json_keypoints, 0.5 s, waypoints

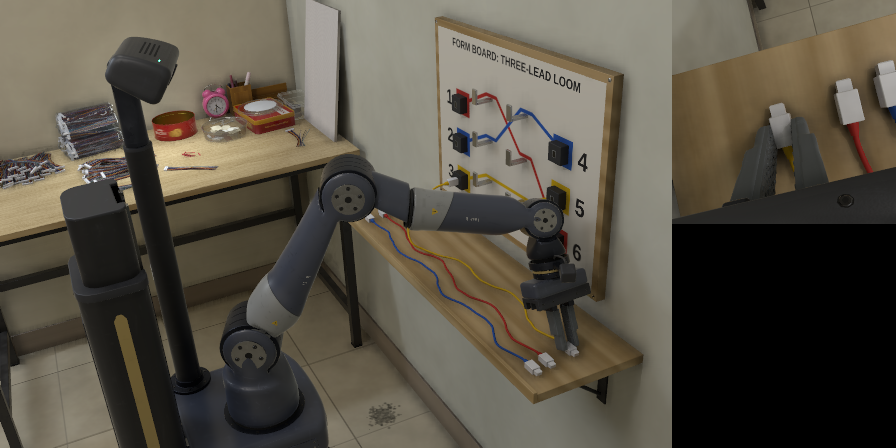R 551 -309 19, 0 -40 -91, -100 -4 1, 15. Base. Camera -173 -1193 844, 30 84 -45, 92 -38 -9
{"arm": {"points": [550.7, -260.4, 128.7, 568.5, -308.2, 18.7, 533.6, -309.5, 19.2]}, "base": [0.0, 0.0, 0.000]}

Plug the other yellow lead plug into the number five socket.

{"arm": {"points": [528.4, -185.9, 203.9, 535.5, -266.6, 114.8, 518.1, -273.5, 121.9]}}
